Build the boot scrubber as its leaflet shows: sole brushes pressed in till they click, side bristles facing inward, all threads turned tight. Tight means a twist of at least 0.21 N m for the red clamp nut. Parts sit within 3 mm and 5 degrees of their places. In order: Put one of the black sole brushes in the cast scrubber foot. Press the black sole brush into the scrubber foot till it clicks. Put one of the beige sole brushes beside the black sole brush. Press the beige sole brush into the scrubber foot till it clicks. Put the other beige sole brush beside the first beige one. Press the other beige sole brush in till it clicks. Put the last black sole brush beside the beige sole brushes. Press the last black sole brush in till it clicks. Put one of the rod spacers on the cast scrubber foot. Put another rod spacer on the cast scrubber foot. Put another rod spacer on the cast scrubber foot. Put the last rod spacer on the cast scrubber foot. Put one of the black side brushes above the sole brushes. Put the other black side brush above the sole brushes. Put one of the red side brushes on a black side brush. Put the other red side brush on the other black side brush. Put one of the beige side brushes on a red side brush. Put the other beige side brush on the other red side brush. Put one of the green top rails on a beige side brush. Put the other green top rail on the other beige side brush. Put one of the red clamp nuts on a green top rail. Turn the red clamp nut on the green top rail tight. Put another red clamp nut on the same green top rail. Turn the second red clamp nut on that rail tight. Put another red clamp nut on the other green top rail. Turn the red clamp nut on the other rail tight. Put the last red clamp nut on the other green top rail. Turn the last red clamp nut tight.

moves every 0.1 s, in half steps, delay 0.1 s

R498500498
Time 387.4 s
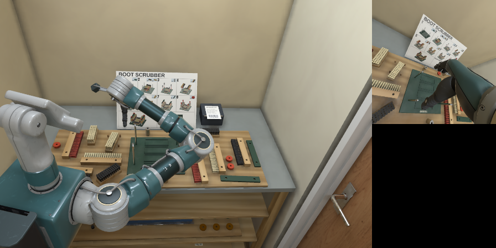C540 R456682471500600500519500598096t515488623i521606624m504606625r487607622l472604602e520666414

hold
Ri501500500r500489501l500498501
R496498498i502500500m501500500r500458494l502476507
Rm502500500r502436467l506446496
Rm502500500r503449447l507439468
Ri501500500r502476456l505460455
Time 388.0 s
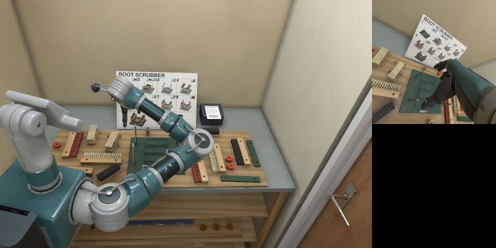C540 R456682471500600500519500598096t515488623i523605624m505606625r488563614l474578609e520666414

Rl501489465
Rl500501483
Rr500500498l500501494
R489510487500490500500r500501496l501500497
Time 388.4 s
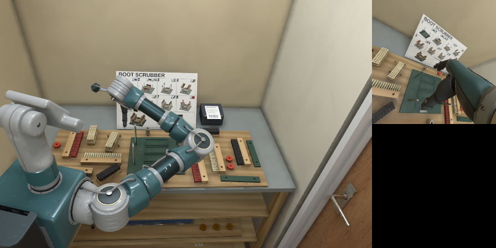C540 R456682471500600500519500598096t515488623i524605624m506606625r490539570l478539563e520666414

R476524472500472500500
R463550453500452500500r500500498
R454576441500440500500r500500499
R449596434500432500500
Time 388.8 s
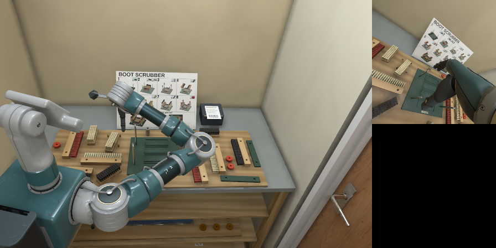C540 R453685468500600500507500600096t515488623i524605624m506606625r490540567l479539560e522670412

R447600434500432502500
R448602436500432502500
R450602436500434502500
R456596443500442502500
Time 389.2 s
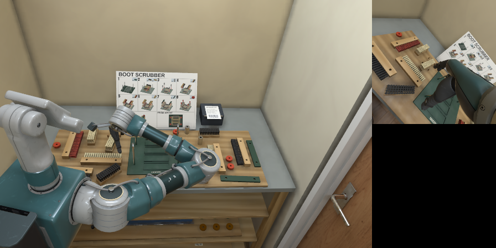C540 R442706454500600500456500590096t515488623i524605624m506606625r490540566l479539560e527682405

R463584453500452502500i500498501
R472566468500466500500t500506501i500491501m500494500
R481548479500478500500t500511501i500486501m500488500
R489528487500488500500t500511501i500488500m500488500
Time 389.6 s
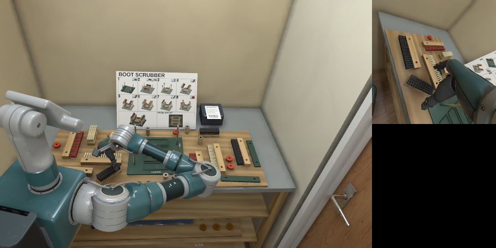C540 R435724444500600500428500569096t515489623i524602625m506605625r490540566l479539560e528691400

R494512494t500512500i500490500m500488500
Rt500513500i500489500m500488500
Rt500513500i500489500m500488500
Rt500513500i500489500m500488500
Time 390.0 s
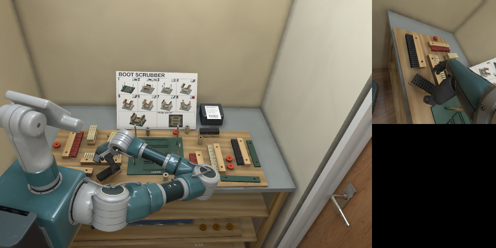C540 R434728443500600500424500565068t515505624i524586626m506589625r490540566l479539560e528693399

Rt500509500i500495500m500495500
Rt500503500i500496500m500495500
R496500498t500502500m500496500
Rt500504499i500496499m500496499r500500499l500500499
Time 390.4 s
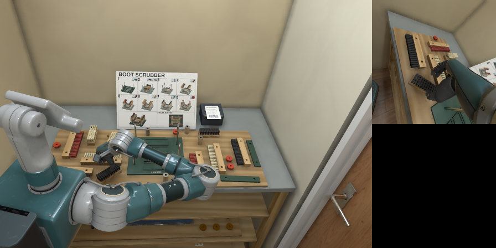C540 R434728443500600500424500565046t515517624i524577626m506579625r490540566l479539560e528693399

R496498498t501517497i499491498m500492498r500500497l500500497
R496498498t500503500i500498500m500498500r500500499l500500499
Rt500496501i500503501m500501501r500500501l500500501
Rm500504501
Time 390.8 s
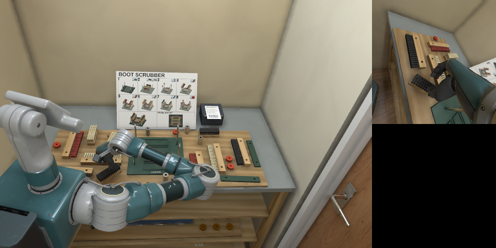C540 R433727443500600500424500565030t516526623i523570624m506572624r490540565l479539558e528693399

hold
R500504500500504500500
R502510502500506500500
R502518502
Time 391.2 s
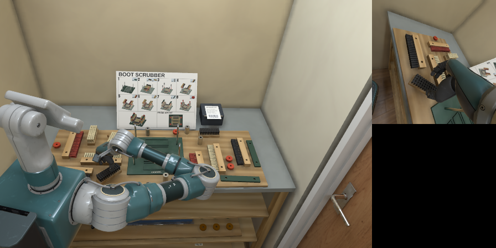C540 R433728443500600500425500566042t515518624i523575626m506575625r490540566l478539560e528693399

R500526502500502498500
R498532500500502498500
R496530498
R498524498
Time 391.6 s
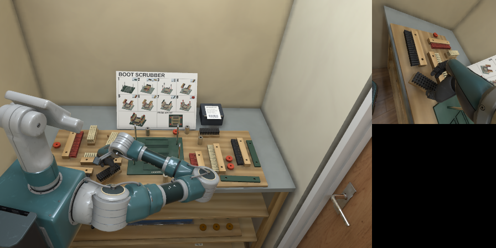C540 R434733443501600499427501568042t515518624i523575626m506575625r490540566l478539560e528696398

R498518498
hold
hold
Rt500502500i500499500
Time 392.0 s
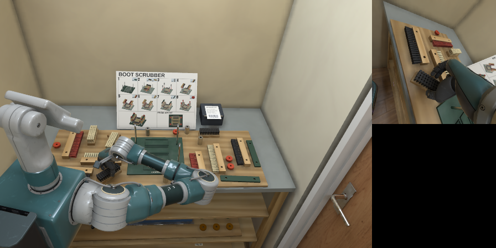C540 R434736443501600499427501568042t515518624i523575626m506575625r490540566l478539560e528697397

Rt500506500i500494500m500494500
Rm500490500
Rt500505500i500494500m500495500
Rt500504500i500495500m500495500
Rt500510498i500495499m500496499r500500499l501500499
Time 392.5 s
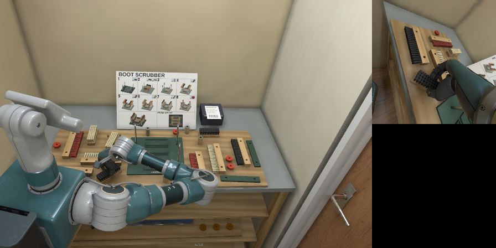C540 R434736443501600500427501568031t515523625i523569626m506569626r490540566l478539560e528697397

Rt502527491i499487496m500487495r500500497l501500497
Rt505542481i497479492m499480491
Rt505541481i497479492m499480490r500500497l501500497
R498494498t505541482i497477492m499478491r500500497l501500497
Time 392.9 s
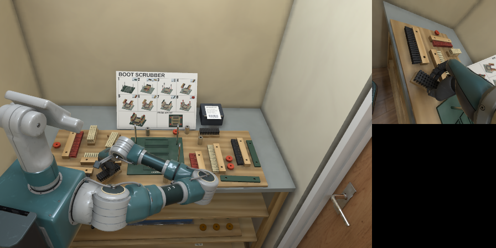C540 R434736443501600499427501568027t515526624i524568625m506568625r490540564l479539557e528697397

R498488498t504539483i498477492m500479491r500500497
R498478500t504536485i498479493m500481492r500500497l500500498
R496470500t503530489i498483495m499485494r500500497l500500498
R496466498t502525492i498487496m499487495l500500498
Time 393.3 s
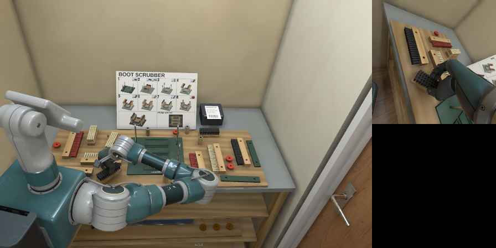C540 R434734443501600500427501568026t515526624i524567625m507567625r490540561l479539555e528696397

R496466498t502520494i499489497m499490496r500501497l500501498
R498474498t501517496i499490498m500491497
R498486498t501515496i499491498m500492497l500501499
Rt501516496r500501499l500501499
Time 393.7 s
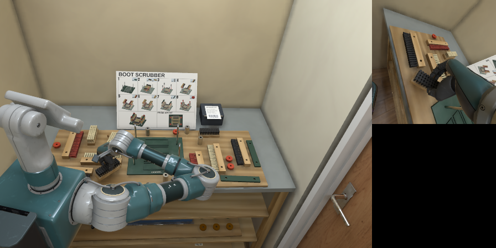C540 R434728443501600500427501568027t515525624i524568626m506568625r490540558l479540552e528693399

Rt502519495m499491497
Rt502524493i499488497m499488496r500502499l500501499
R498492500t503527491i498486496m499487495
R498466500
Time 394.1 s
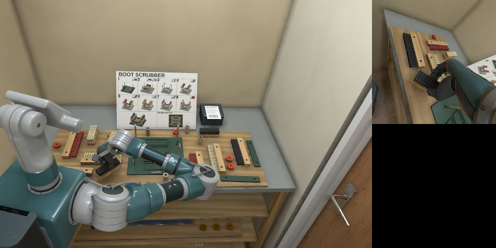C540 R434728443500600500427501568028t515525624i524567626m506567625r490541556l478541551e528693399

R498434504r499501500
R503404514500504500500
R512392533500508500500
R526400560500514500500
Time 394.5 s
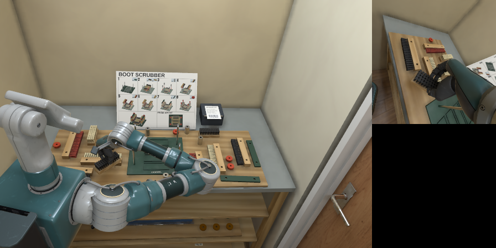C540 R434716445500600500427500569027t515525624i523567626m506567625r490543556l478542551e528687402

R536418583500518500500
R545438600500524500500t502525492i499487496
R553452604500526500500
R561464605500530498500
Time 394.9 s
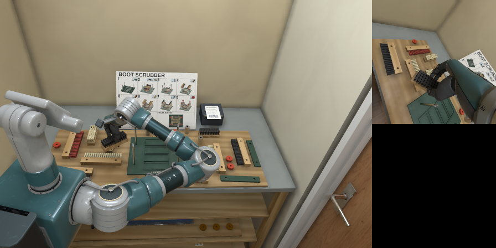C540 R442699460500600499436500577027t515525624i523567626m506567625r490543556l478542551e526678407

R565470603500532500500
R571478601500536500500
R581486596502540500500
R590500585502544498500
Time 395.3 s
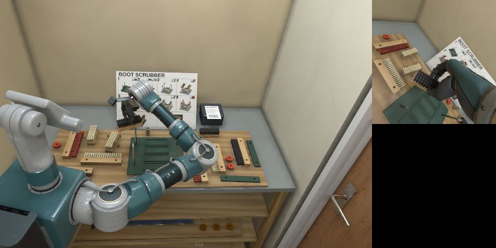C540 R455692481499600498455501589027t515525624i524567626m506567625r490543556l478542551e524674410

R595520571502544498500
R587554548500540498500
R570588529500532500500
R545614511502522500500
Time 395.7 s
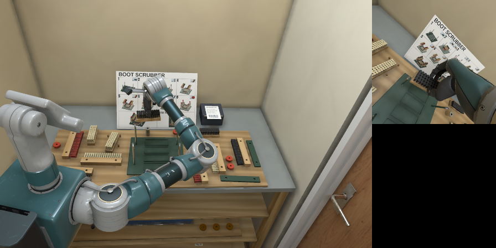C540 R474696496499600498483501598027t515525624i524567626m506567625r490543556l478542551e524674409

R524622504502512498500
R506608498
R498588498
R498564498
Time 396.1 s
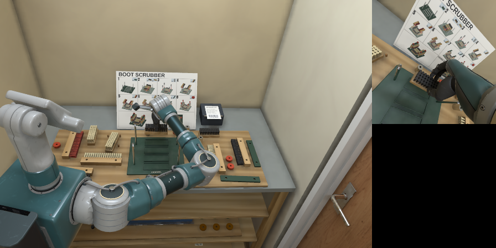C540 R481719498499600499493501600027t515525624i524567626m506567625r490543556l478542551e527684405

R498544498
R498520498
R496506498
hold
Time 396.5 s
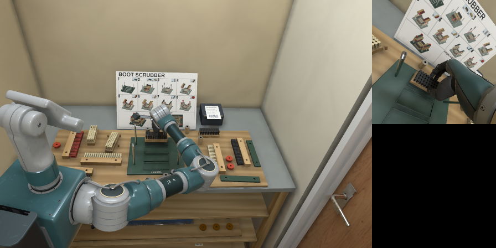C540 R481729498499600499493501600027t515525624i524567626m506567625r490543556l478542551e526688404

hold
R498498498
R500502496
R500508494502498500500
R500512496
R498510498
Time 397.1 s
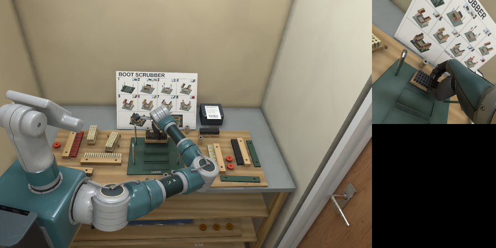C540 R481730498499600499493501600027t515525624i524567626m506567625r490543556l478542551e527688403

R498510498
R498510498
R498508498
R498506498
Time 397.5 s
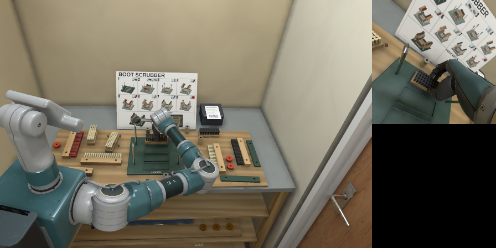C540 R481733498499600500492500600027t515525624i524567626m506567625r490543556l478542551e527689402

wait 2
Rt502519495i499490498m500491497
Rt501507499i499497499m500497499
Rt500499500i500501500m500501500
Rt500499500i500501500m500501500
Rt500498500i500502500m500502500
Rt500498500i500502500m500502500
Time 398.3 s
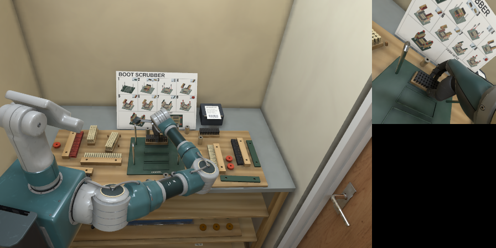C540 R481734498499600500492500600032t515523625i524569626m506569626r490543556l478542551e527690402

Rt500497500i500504500m500503500
hold
Rt500499500i500502500r500498504l500499501
Rr500499504l501498505
R498496500t500501500i500499500r500498507l500499504
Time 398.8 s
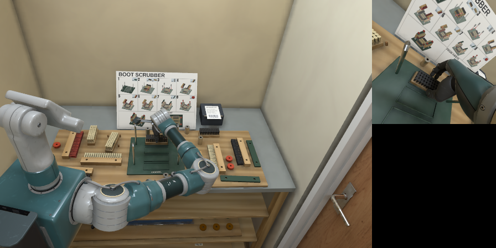C540 R481734497499600500492500600037t515520625i524573626m506572626r490542557l478541551e527690402

R498486498l501499506
R496478498t500504500i500496500m500497500r500499505l501499505
R496478498500502498500t500506499i500496499m500497499l501499504
R498486498t501520495i499490497m500490497r500500499l501500500
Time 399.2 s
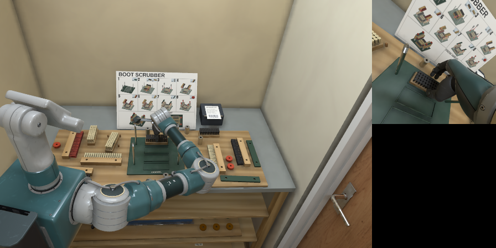C540 R481732498499600500492500600035t515521625i524572626m506572626r490540564l479539558e527689402

R498492498t500504499i500497499m500498499r500500501l500500501
Rt501513497i499493499m500493498r500500499l500500499
Rt499491503i500504502m500503502r500500502l500500501
Rt499495502i500502501m500500501r500500501
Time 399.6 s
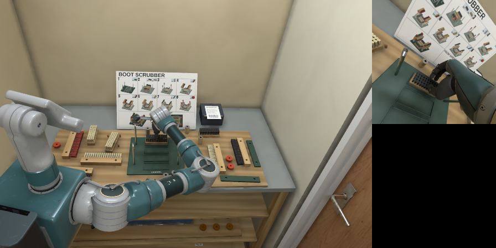C540 R482730497500600500493500600017t516533622i523565624m506566624r490540565l479539559e527688403

Rt499497502i501498501m500498502
hold
Ri500495500m500496500
Rt501511498i499496499m500495498r500500499l500500499
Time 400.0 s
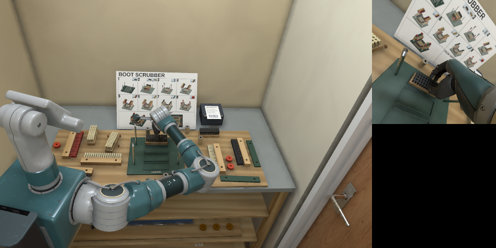C540 R482730497500600500493500600017t515531624i524563625m506563626r490540566l479539559e527688403

Rt500501500i500499500m500499500r501500500l501500500
Rr501500500
R498506498r500500501l500500501
R498514498r499500500
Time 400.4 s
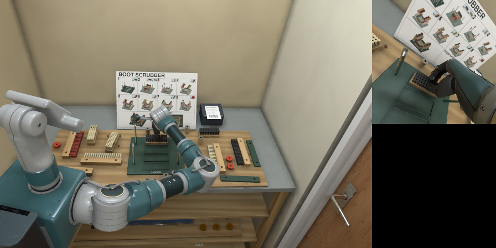C540 R482730497500600500493500600011t515535624i524561625m506561625r491540566l479539559e527688403

R498518498
R496518498
R498526498
R498532498i500501500
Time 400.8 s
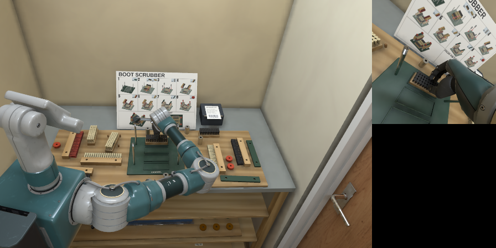C540 R482731497500600501493499600013t515533624i524560625m506561625r490540566l478539560e527689403

R498536498
R498538498
hold
R498534498
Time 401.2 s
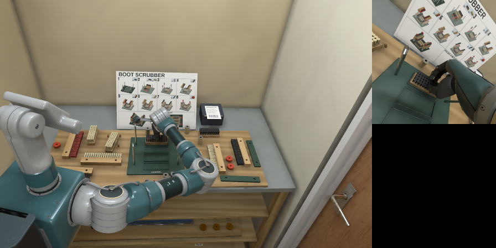C540 R481731498500600501493499600013t514532624i524560625m506560625r490540566l478539560e526689403

R498522498t502501501i500502501m501502501
R498506498
R498490496498500500500
R498478496
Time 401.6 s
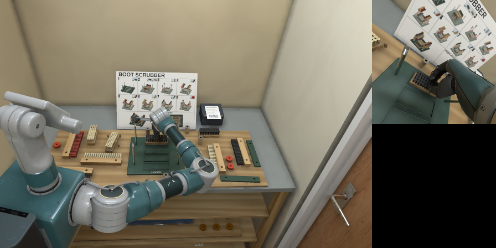C540 R481731498500600500493500600013t514532625i523560625m507561625r490540566l478539560e526689403

R498476496m500501500
Rt500500499i500499500m499499500
Rt499500499
hold
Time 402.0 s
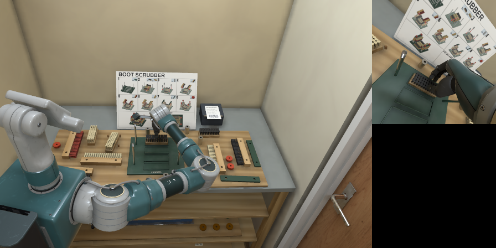C540 R482728497500600500493500600014t516533625i524562626m507562626r490540566l478539560e527687403

hold
R496476500
R496448500
R496418500
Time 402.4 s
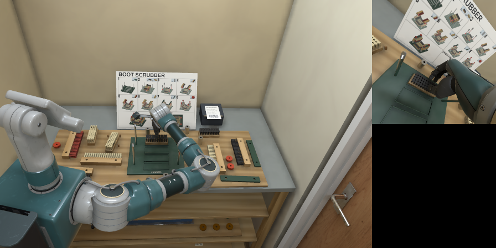C540 R482725497500600500493500600013t515533624i524561626m506561626r490540566l478539560e527687403

R498408498
R498412498
R498426498
R496446498
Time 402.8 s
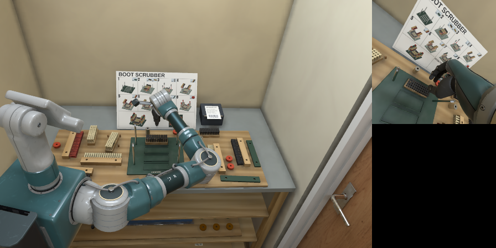C540 R481708497500600500493500600013t515533624i524561626m506561626r490540566l478539560e527680405

R498462498
R496480498
hold
hold
